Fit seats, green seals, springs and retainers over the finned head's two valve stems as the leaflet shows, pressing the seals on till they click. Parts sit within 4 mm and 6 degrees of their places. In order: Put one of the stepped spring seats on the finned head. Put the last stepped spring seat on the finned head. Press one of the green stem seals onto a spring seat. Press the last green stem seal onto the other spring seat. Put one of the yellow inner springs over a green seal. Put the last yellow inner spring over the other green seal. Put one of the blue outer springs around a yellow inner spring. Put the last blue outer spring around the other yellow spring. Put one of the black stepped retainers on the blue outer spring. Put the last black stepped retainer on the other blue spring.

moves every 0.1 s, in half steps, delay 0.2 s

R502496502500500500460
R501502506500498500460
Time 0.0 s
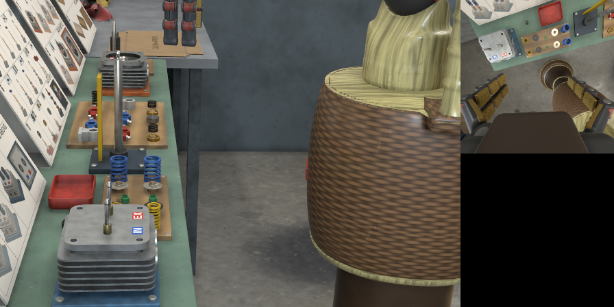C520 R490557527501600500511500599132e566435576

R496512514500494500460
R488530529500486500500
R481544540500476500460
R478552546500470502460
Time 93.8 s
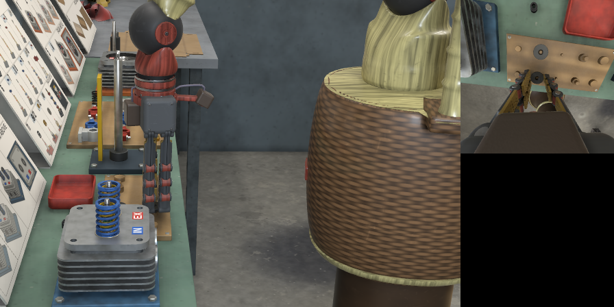C520 R477624531500600500472500596030e525466557

R502496500500500500495
hold
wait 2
R502482502
R502464502
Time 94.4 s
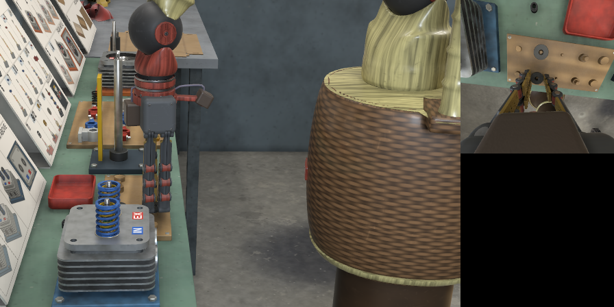C520 R477624531501600500472500596029e525466557

R502436502
R502414500
R502396498500500500500
R499390492
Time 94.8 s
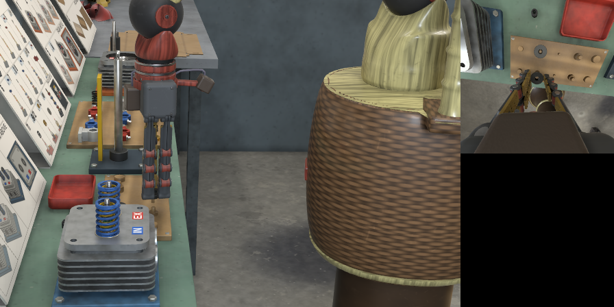C520 R477618531500600500472500596029e529462559

R495396471
R490410446
R486438420
R484466401
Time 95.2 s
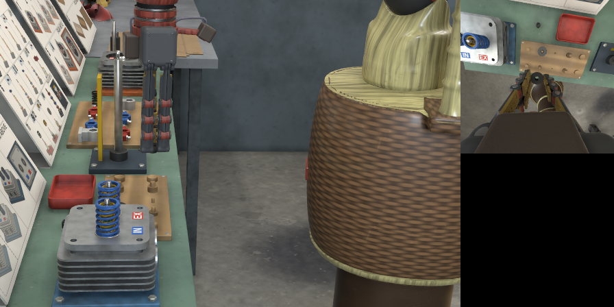C520 R477595527500600500472500596029e539451563

R483486393
R483494391
R483494393
R485496393
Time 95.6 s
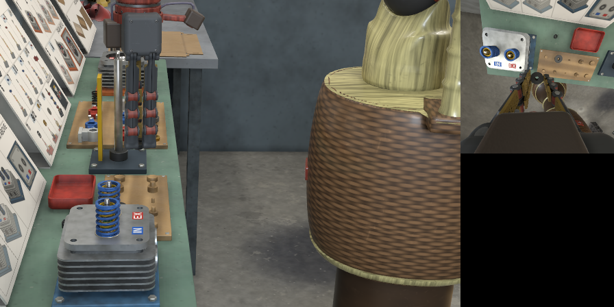C520 R473588507501600501472499596029e539453555

R485496395
R486502400
R488508420
R492516447
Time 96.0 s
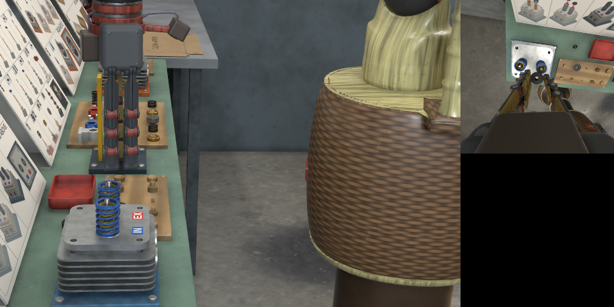C520 R469588485501600501472499596029e535460543

R497514477
R500508496
R503502504
R504502502
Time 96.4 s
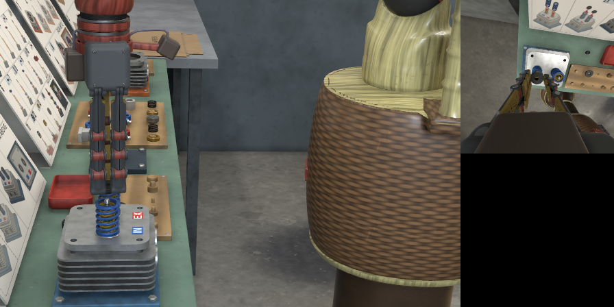C520 R467592475500600501472500596029e532466536

hold
R502500500
hold
hold
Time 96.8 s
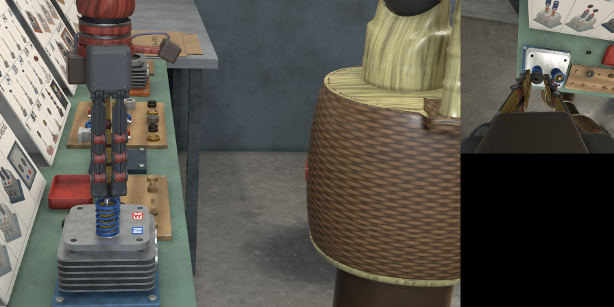C520 R467593475500600500472500596029e531467536

hold
R502498502
R502500502
R502504502
R502506502
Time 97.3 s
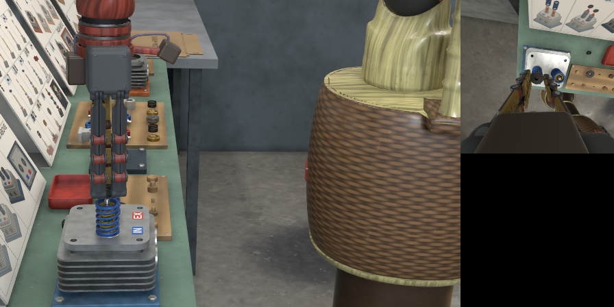C520 R467593475500600500472500596029e531467536

R504508502
R504508502
R504506502
R502506502
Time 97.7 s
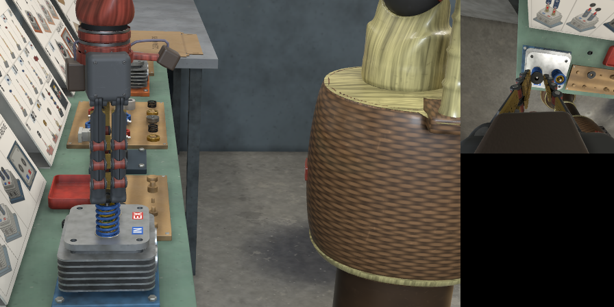C520 R467595475500600500472500596029e531468535

R502502502
R502500502
hold
hold
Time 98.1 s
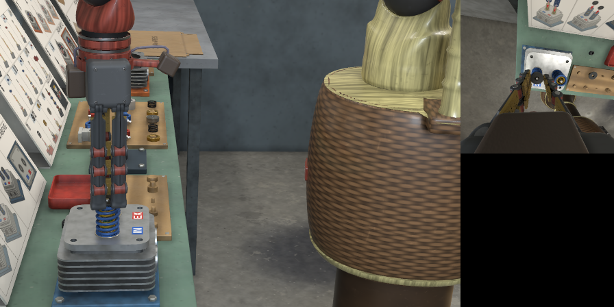C520 R467597475500600500472500596029e530469535

R504496502500500500512
hold
hold
hold
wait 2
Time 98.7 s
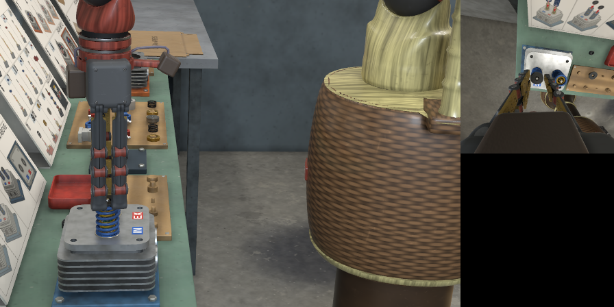C520 R467597475500600500472500596037e530469535

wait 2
R501480504
R501464512
R497456542
R496466578
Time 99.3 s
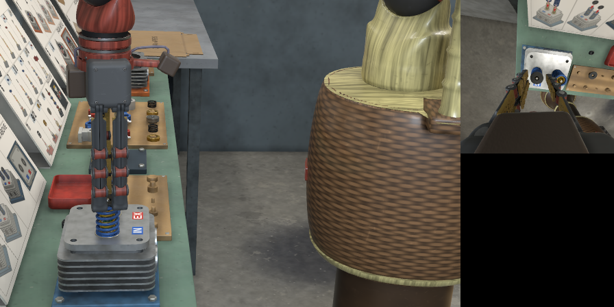C520 R467596475501600500472500596041e530469535

R494478602
R493490610
R491496610
R491498610
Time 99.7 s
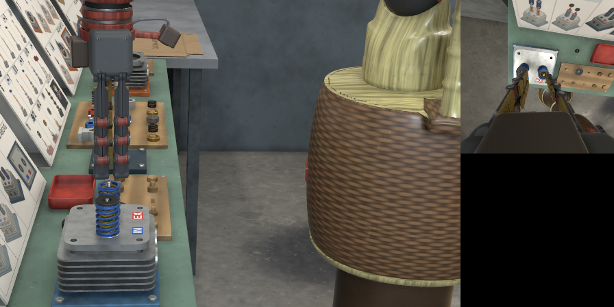C520 R466590485500600500472500596041e533461544

R493500608
R493506606
R494526598
R495548586
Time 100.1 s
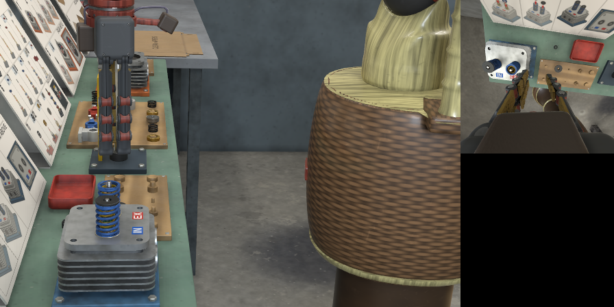C520 R464590510500600499472501596041e533456555

R499570560
R500580536
R502576516
R503562506
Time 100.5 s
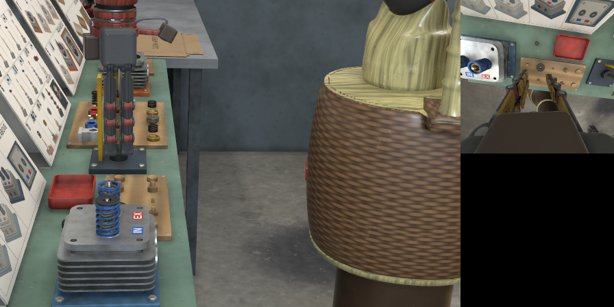C520 R463599528501600499472501596041e529458561

R502536502
R504514502
R502500502
R502498502
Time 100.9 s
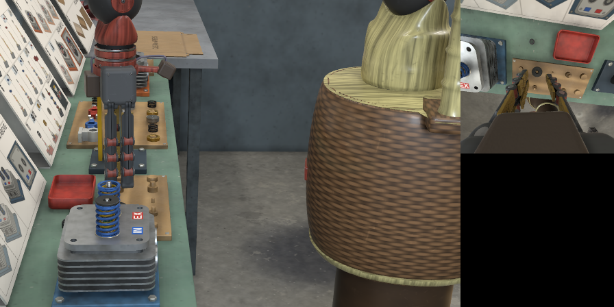C520 R462613530501600500472500596041e523464559

R502498500
R502498500
hold
hold
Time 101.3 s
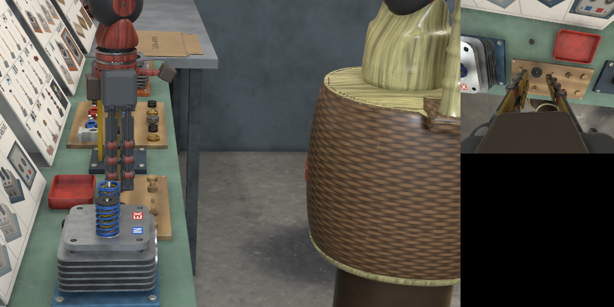C520 R462614530500600500472500596041e523465559

R502510500
R504524500
R504538500
R502538500
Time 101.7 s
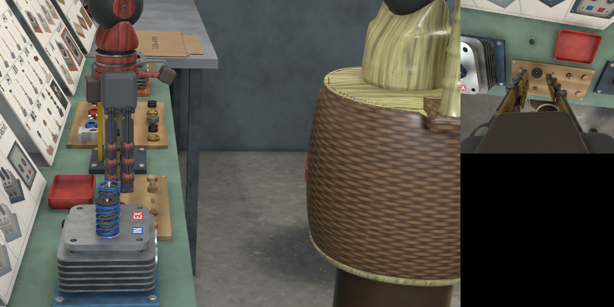C520 R462616529501600500472500596041e523465559

R504532502
R502520502
hold
R504500502
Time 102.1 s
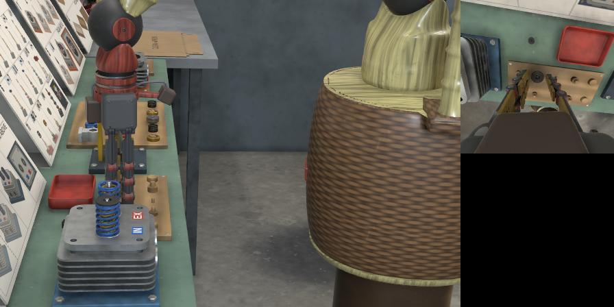C520 R462623529501600500472500596041e519470557

hold
R502496502500500502485
hold
hold
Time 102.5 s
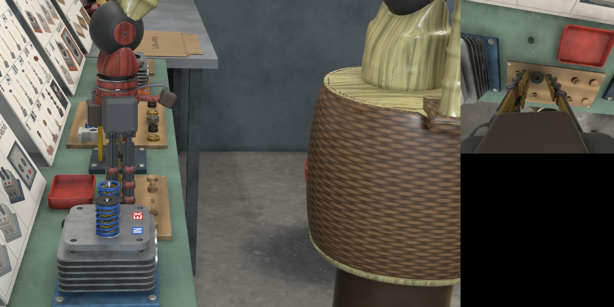C520 R463624529500600500472500596041e519471557

hold
hold
hold
hold
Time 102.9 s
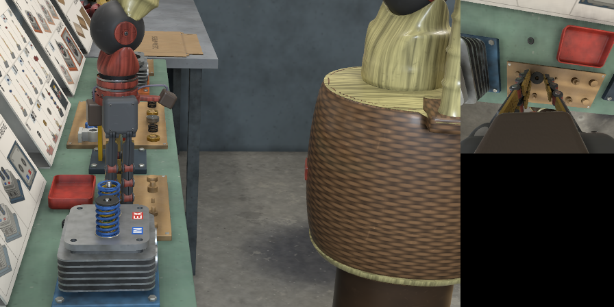C520 R462624529500600500472500596030e519471557

R504496500500500500495
Re483502492
hold
hold
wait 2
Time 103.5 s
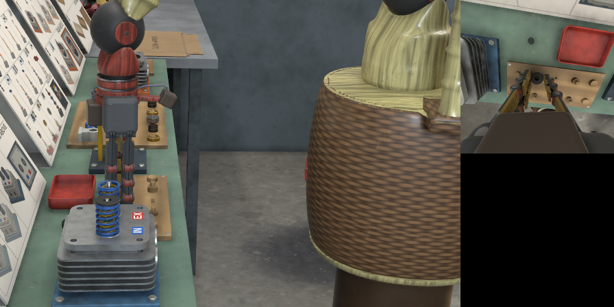C520 R462624529500600500472500596029e518470556

hold
R502484502
R502468502
R502442502
R502422502
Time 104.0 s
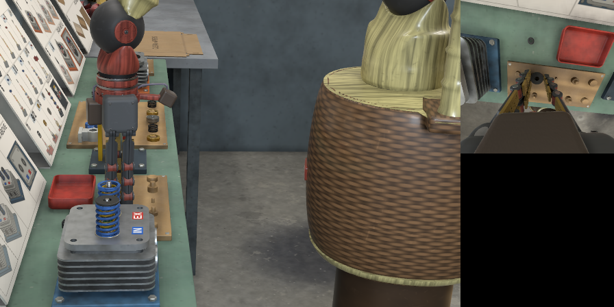C520 R462623529500600500472500596029e519470556

R502406500
R500398496
R502398480500500498500
R505406462
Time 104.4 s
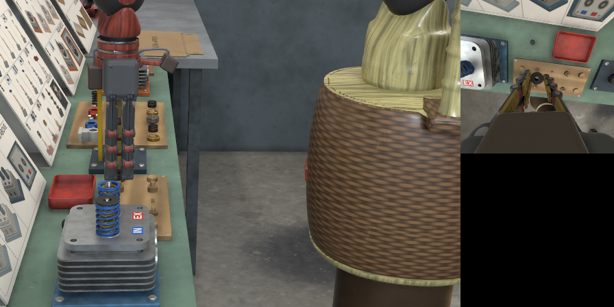C520 R463607529499600500472500596029e525461560

R506428436
R507452414
R510476402
R510490399
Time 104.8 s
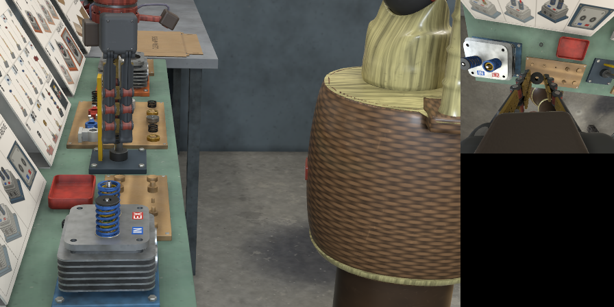C520 R463590520500600500472500596029e533454560

R510496401
R511500409
R509506429
R508514455
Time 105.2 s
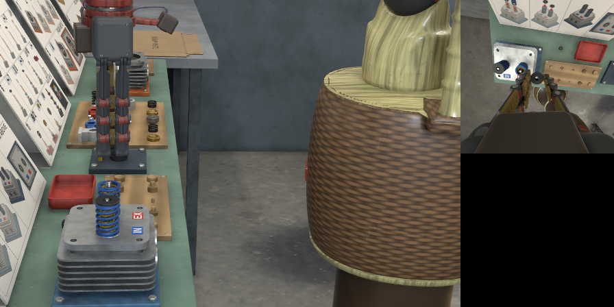C520 R465589499500600501472499596029e533457550

R505514478
R503510494
R502502502
R501500504
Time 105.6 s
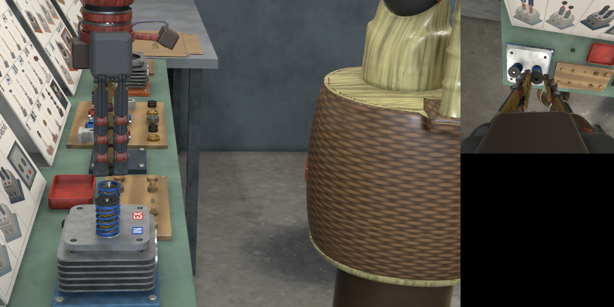C520 R466592490500600501472500596029e532461544

R502500502
hold
hold
hold
